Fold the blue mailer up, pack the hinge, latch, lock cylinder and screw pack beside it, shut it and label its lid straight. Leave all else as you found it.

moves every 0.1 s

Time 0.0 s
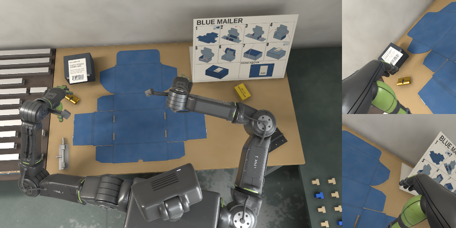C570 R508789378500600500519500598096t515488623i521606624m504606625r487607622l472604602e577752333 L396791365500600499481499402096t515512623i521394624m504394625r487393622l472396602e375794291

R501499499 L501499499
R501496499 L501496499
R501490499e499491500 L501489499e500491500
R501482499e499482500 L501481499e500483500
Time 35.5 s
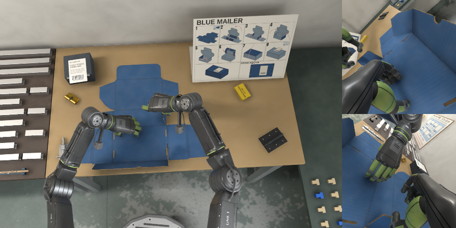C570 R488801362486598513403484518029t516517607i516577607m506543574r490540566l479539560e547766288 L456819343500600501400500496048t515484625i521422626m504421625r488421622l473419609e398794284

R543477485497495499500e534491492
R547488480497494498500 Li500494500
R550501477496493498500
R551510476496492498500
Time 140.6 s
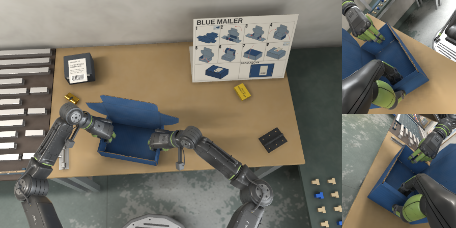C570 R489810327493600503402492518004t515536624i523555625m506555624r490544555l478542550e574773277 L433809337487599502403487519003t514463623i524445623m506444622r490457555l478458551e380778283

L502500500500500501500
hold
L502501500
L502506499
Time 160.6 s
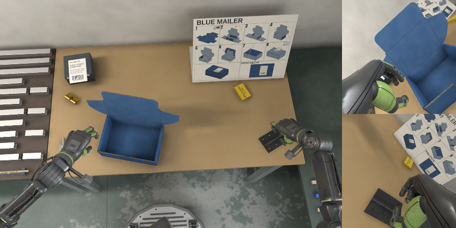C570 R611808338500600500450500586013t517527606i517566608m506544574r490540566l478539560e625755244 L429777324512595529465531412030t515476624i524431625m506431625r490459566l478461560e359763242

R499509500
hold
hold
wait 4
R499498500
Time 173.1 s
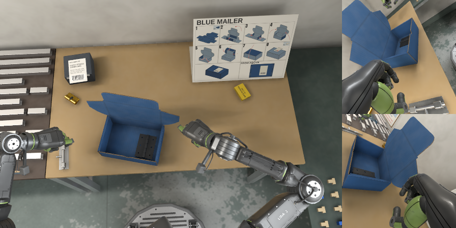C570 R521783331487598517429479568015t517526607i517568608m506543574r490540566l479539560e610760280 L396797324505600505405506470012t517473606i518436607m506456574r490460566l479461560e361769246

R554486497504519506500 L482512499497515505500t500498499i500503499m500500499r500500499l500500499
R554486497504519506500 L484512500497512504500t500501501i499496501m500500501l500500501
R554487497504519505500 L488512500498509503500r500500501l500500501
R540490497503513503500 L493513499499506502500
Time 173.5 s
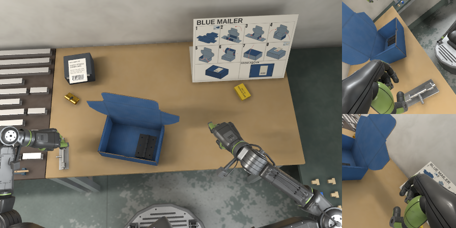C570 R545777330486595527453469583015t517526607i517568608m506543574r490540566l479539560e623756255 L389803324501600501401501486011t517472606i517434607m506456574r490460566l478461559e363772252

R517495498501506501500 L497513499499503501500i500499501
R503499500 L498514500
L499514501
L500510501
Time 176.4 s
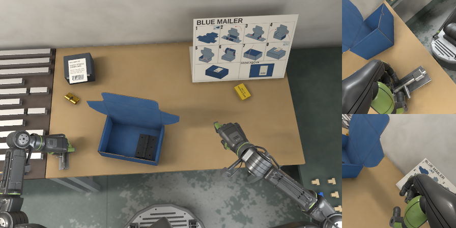C570 R547777330486595528455469584015t517526607i517568608m506543574r490540566l479539560e624755251 L389824325500600500401500489010t517471606i518435607m506456574r490460566l478461559e366779253

Li500504501
Li500504501
Li500504501
Lt500503501i500504501
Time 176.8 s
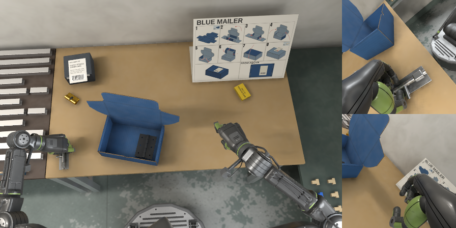C570 R547777330486595528456469584015t517526607i517568608m506543574r490540566l479539560e624755251 L390824325501600500401501489004t517468606i518440607m506456574r490460566l478461559e366779253

Li500504500
Lt500503500i500504500
Li500504501
Li500504501
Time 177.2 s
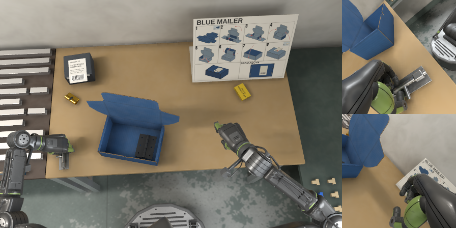C570 R547777330486595528456469584015t517526607i517568608m506543574r490540566l479539560e624755251 L390824325501600500401501489004t517470606i519444607m506456574r490460566l478461559e366779253

Li500504501
L498502499i500500501
Lt501492497i501505496m500500498r500499499l501499499
Lt502484493i503512492m500500497r500500497l501500497
Lt503481490i504516488m500500497r500500497l501500497
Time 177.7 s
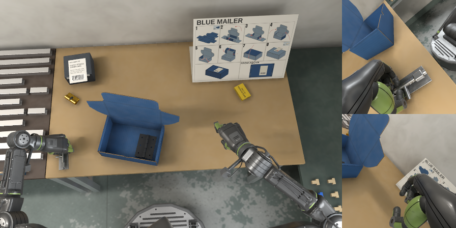C570 R547777330486595527455469584015t517526607i517568608m506543574r490540566l479539560e624755251 L390824325501600500401501489000t518467605i519447606m506456572r490460564l479461558e366779253

Lt502483492i503516490m500500497r500500497
Lt502482490i504518488m500500497r500500497l501500498
Lt502483490m500500497l501499498
Lm500500497r500500497l500500498
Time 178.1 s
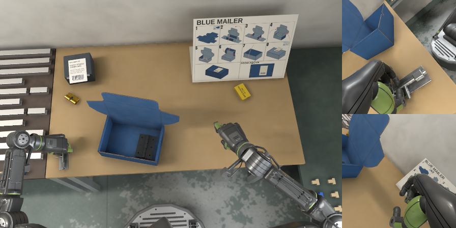C570 R547777330486595528455469584015t517526607i517568608m506543574r490540566l479539560e624755251 L389824325501600500401501489000t518465605i519447607m506456569r490460561l479461555e366779253

Lm500500497l500500498
Lm500500497r500499497l500500498
L501499500
L504482500500498501500m500499497l500499499e496490498
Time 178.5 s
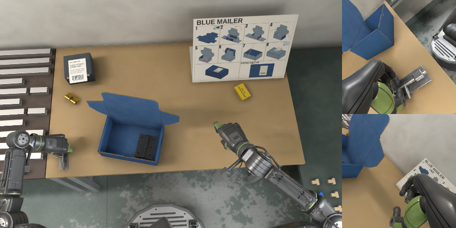C570 R547777330486595528455469584015t517526607i517568608m506543574r490540566l479539560e624755251 L389824325501600500401501489000t518465606i519447608m506456565r490460558l479460553e366779253

L508462500500495501500i504519486r500499499l500499499
L516451501501490500500
L526451502500486500500
L536459503500481500500i505519485r499499499l500499499
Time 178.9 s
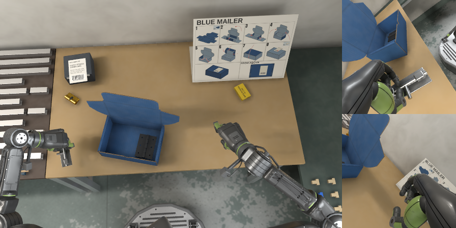C570 R547777330486595527455469584015t517526607i517568608m506543574r490540566l479539560e624755251 L396806326500600500403500475000t518465606i519447608m506455563r490459557l478459552e363773252

L542467504500476499500
L547475504500472499500
L550479504500470499500
L551482504500470499500
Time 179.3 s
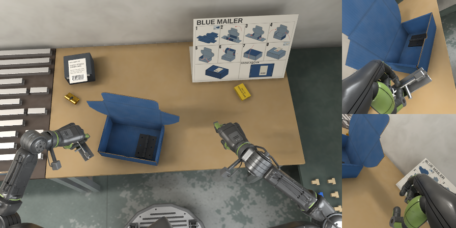C570 R547777330486595527455469584015t517526607i517568608m506543574r490540566l479539560e624755251 L416795328500600500420500439000t518465606i519447608m507455563r490458556l478458551e363771253

L551484505500470499500
L552487505499470499500
L551492505499470499500
L550501505500470499500
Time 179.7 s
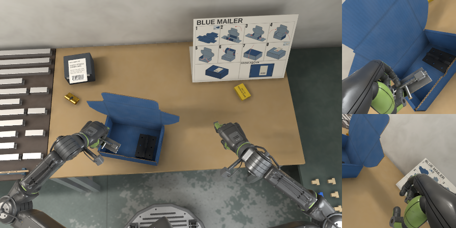C570 R547777330486595527455469584015t517526607i517568608m506543574r490540566l479539560e624755251 L436790330499600499450499414000t518465606i519447608m507455563r490458556l478458551e372773269

L547508505500472499500
L529506503501482499500
L509500500
L499498498500499500500
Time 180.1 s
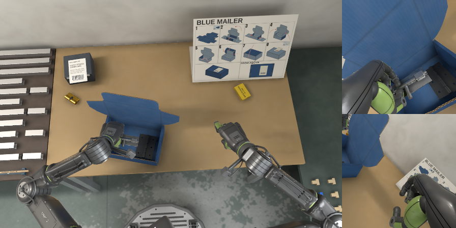C570 R547777330486595527455469584015t517526607i517568608m506543574r490540566l479539560e624755251 L452793332500600500480500402000t518465606i519447608m507455563r490458556l478458551e382777281

Lt501484490i505519484r500499500
hold
L500501500
L501512500
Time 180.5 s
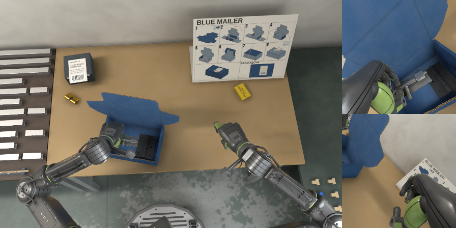C570 R547777330486595527456469584015t517526607i517568608m506543574r490540566l479539560e624755251 L452793332500600500480500402000t518465606i519447608m507455563r490457556l478458551e382777281

L502525499500499500500
L502533498
L501535498
L500535499
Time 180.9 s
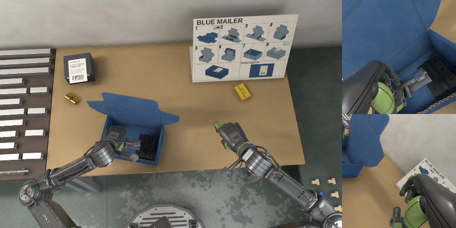C570 R547777330486595527456469584015t517526607i517568608m506543574r490540566l479539560e624755251 L453807332500600500481500402000t518465606i519447608m506455563r490457556l478458551e382783277

L499533500e496512488
L499526499e497508491
L499518499
L500514499
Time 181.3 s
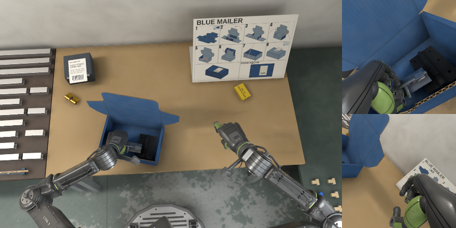C570 R547777330486595527455469584015t517526607i517568608m506543574r490540566l479539560e624755251 L453819332500600500481500402000t518465606i519447608m507455563r490457556l478458551e381788273

L500511499
L500506499
hold
hold
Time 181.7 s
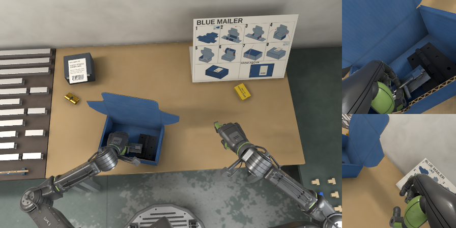C570 R547777330486595527455469584015t517526607i517568608m506543574r490540566l479539560e624755251 L453822332500600500481500402000t518465606i519447608m506455563r490457556l478458551e381789272

L499501499t500492496i502511492
Lt499500500i500501500
Lt500502500i499498500
Lt500504501i499496500
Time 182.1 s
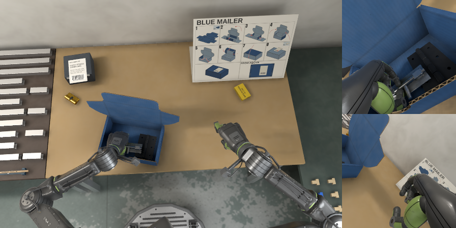C570 R547777330486595527456469584015t517526607i517568608m506543574r490540566l479539560e624755251 L453822332500600500481500402001t518466606i519446609m506455563r490457556l478458551e381789272

Lt499510499i498487499m500501503r500501502l500501501
Lt499511500i498485499m500501506r500501504l501503503
Lt499510500i498486499m500500506r500501503l501502505
Lt500502500m500500506r500501506
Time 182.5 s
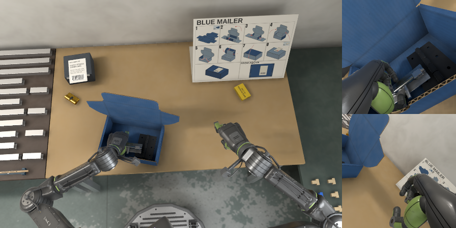C570 R547777330486595527456469584015t517526607i517568608m506543574r490540566l479539560e624755251 L453823331500600500481500402019t517478606i517431607m506456568r490458560l479461554e381789272

Lt500499500i500497500m500500505
Lt500498500i500503501m500500504r500501505l500499503
Li501505501r500500502
Lr500500502l500500502
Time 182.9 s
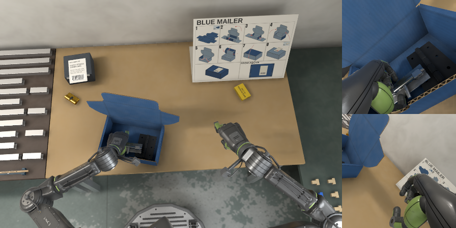C570 R547777330486595527456469584015t517526607i517568608m506543574r490540566l479539560e624755251 L453823331500600500481500402018t517477606i517431608m506456574r490460565l478460558e381789272

Li500502500
L500491500t500498500i500503499l501501501
L500477500t500493498i501508497m500500498r500500498l501500499
L499465499500499500500t501488496i502512495m500500497r500500497l501500497
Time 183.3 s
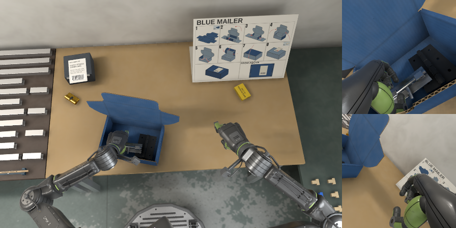C570 R547777330486595527456469584015t517526607i517568608m506543574r490540566l479539560e624755251 L453818332500600500481500402013t517474606i518435607m507456573r490460566l479461559e381788273

L499460499t501490497i501508497m500500497r500500497
L500456499t500504502i499493503m500500502r500500502l500500502
L500452500r500500502l500500502
L499461499r500500502e501480512
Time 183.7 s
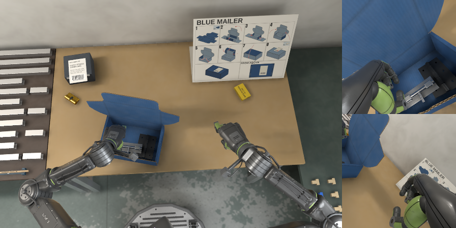C570 R547777330486595527456469584015t517526607i517568608m506543574r490540566l479539560e624755251 L453799332500600500482500402010t517471606i518435607m507456573r490460566l479461558e383780280

L499482499l500500501
L499496499
hold
hold
Lt500501501i500499502m500500501
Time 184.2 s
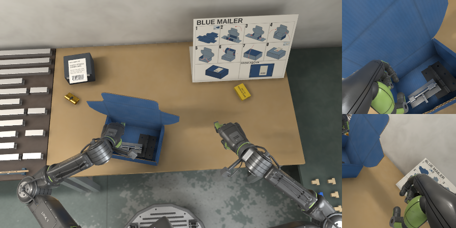C570 R547777330486595527455469584015t517526607i517568608m506543574r490540566l479539560e624755251 L453795332500600500482500402014t517473606i517433608m507456574r490460566l479461559e383777281

Lt501506509i499491511m499499512
Lt500519517i501477517m498487534
Lt499530515i504470513m499457547
Lt500529507i506475504m501443536
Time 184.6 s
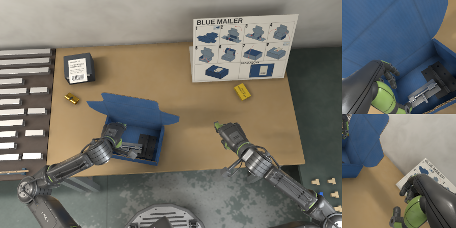C570 R547777330486595527456469584015t517526607i517568608m506543574r490540566l479539560e624755251 L453795332500600500482500402067t517498624i519403626m505429620r490460566l479461559e383777281

Lt499519500i505487499m502455515
Lt498509499i503495499m501476501
hold
hold
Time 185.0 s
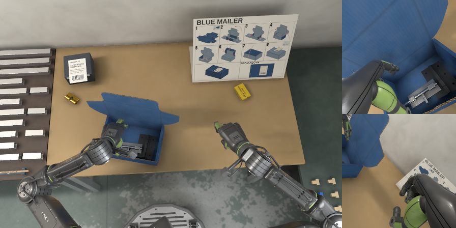C570 R547777330486595527456469584015t517526607i517568608m506543574r490540566l479539560e624755251 L453795332500600500482500402096t515512623i523394624m506394626r490460566l479461559e383777281

L476500506501489498500t500493501i500505501m500505499
L453500512501478496500t500492502i500512501m500512500
L444500513501475495500t500493501i500511500m500512500
L445501514502475496500i500504499m500505500
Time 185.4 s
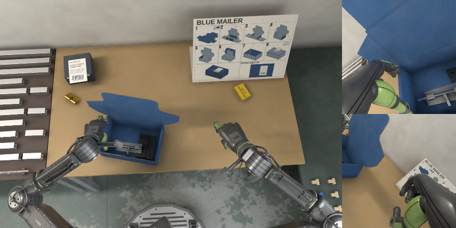C570 R547777330486595527455469584015t517526607i517568608m506543574r490540566l479539560e624755251 L437795336504600502507501400085t515505624i523406625m506405625r490460566l479461559e376777273

L448501518502476497500i500502500m500503500
L454500523502477497500
L460500531501479497500t500499499
L465500538501481497500t500496500
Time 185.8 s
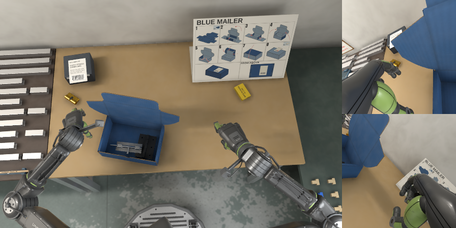C570 R547777330486595528456469584015t517526607i517568608m506543574r490540566l479539560e624755251 L414796349509599506545502411079t515502624i523408625m506407625r490460566l479461559e373776269

L470500544501483498500t500495501i500503500m500503500e512496519
L473500547502483498500t500497500i501500500m500501500
L473499548502483498500t500495500i500502500m500502500r500500499
L474500547501484498500t499500500i500498500m500499500r500500501
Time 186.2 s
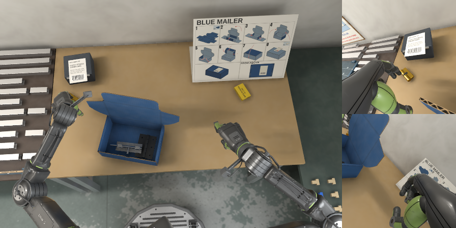C570 R547777330486595527456469584015t517526607i517568608m506543574r490540566l479539560e624755251 L402796370511599510566500425072t515497625i524409625m506409625r490460566l479461559e380775279

L476501545501485498500r500500501
L478502541502486499500t500502500r500500501
L483506532502489499500r500500499
L488510523502492500500
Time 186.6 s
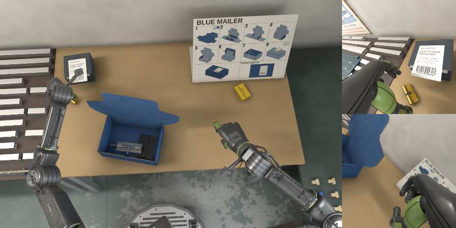C570 R547777330486595527455469584015t517526607i517568608m506543574r490540566l479539560e624755251 L393799386511599513579499439076t515499625i524407625m506408625r490460566l479461559e391771291

L494515513501496500500
L498517506
L500511501
hold
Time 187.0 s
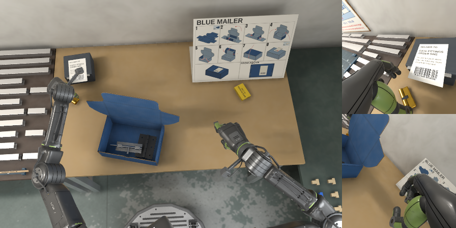C570 R547777330486595527455469584015t517526607i517568608m506543574r490540566l479539560e624755251 L392805389511598514581499441076t515499625i524407625m506408625r490460566l479461559e395773293

L500499499
hold
L500500499500499500500
L500508497500497500500
L500517495500496500500
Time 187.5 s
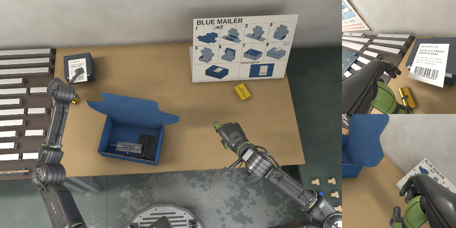C570 R547777330486595527456469584015t517526607i517568608m506543574r490540566l479539560e624755251 L392807389510598514582499443076t515499625i524407625m506408625r490460566l479461559e395774292

L499521495500497500500
L499521496
L500518498501499500500
L500515499
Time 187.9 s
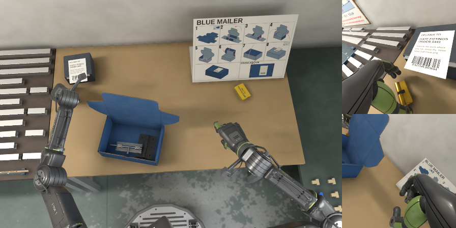C570 R547777330486595527455469584015t517526607i517568608m506543574r490540566l479539560e624755251 L391816387510598515584500445076t515499625i524407625m506408625r490460566l479461559e395778291

L500512499500500500500e500502499
L500509499
L500504499
hold
